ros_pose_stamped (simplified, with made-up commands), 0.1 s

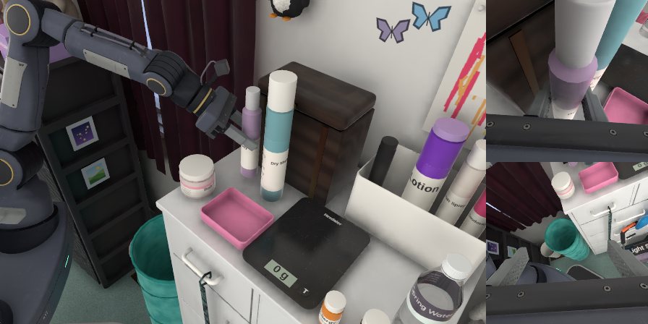R 278 -122 265, 43 55 -72, 54 -79 -27, 110. L 637 147 131, 80 -19 -57, -23 -97 0, 38. Camera 583 -484 609, 4 75 -66, 100 -3 2
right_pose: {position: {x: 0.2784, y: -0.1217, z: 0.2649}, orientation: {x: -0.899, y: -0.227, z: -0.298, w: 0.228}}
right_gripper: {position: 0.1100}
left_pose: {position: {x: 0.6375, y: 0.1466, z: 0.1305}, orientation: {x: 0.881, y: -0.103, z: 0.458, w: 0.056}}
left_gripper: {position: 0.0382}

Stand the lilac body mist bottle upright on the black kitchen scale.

right_pose: {position: {x: 0.2781, y: -0.1218, z: 0.2648}, orientation: {x: -0.899, y: -0.227, z: -0.299, w: 0.228}}
left_pose: {position: {x: 0.6373, y: 0.1466, z: 0.1486}, orientation: {x: 0.881, y: -0.103, z: 0.459, w: 0.056}}
left_gripper: {position: 0.0295}
